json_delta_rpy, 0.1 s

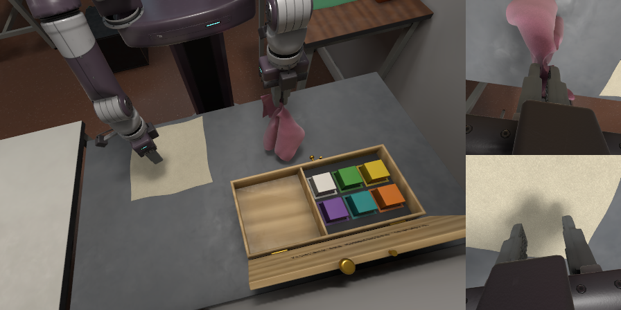R 442 -200 871, -1 0 -100, 95 31 -1, 44. L 465 182 1014, 0 1 -100, -2 -100 -1, 10. Base. Camera 836 30 1475, -47 1 -88, 21 97 -10

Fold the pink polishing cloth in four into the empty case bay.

{"left": {"grip": 0.06}, "base": {"forward": 4.7, "left": 4.3, "turn_left": -1.7}}
